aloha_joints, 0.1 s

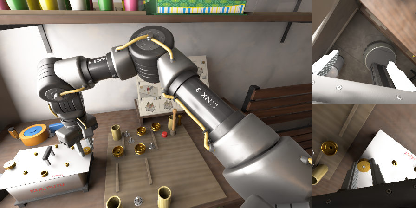R joints 115 2 -113 82 -72 28 143, 556 -43 132, 1 0 -100, -44 90 0, 26. L joints -9 135 30 126 -72 44 155, 361 396 281, 0 0 -100, 10 -99 0, 110. Torso joints 602. Base. Head -34 32. Camera 125 -49 541, 70 -48 -52, -56 -83 0
[-0.155, 2.350, 0.523, 2.194, -1.252, 0.765, 2.702, 1.00, 2.011, 0.033, -1.969, 1.430, -1.250, 0.483, 2.502, 0.24, 0.602, 0.000, 0.000, 0.000, -0.600, 0.553]

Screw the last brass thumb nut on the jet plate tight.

[-0.155, 2.350, 0.525, 2.195, -1.252, 0.765, 2.704, 1.00, 1.983, 0.041, -1.918, 1.414, -1.309, 0.451, 2.764, 0.00, 0.603, 0.000, 0.000, 0.000, -0.600, 0.553]
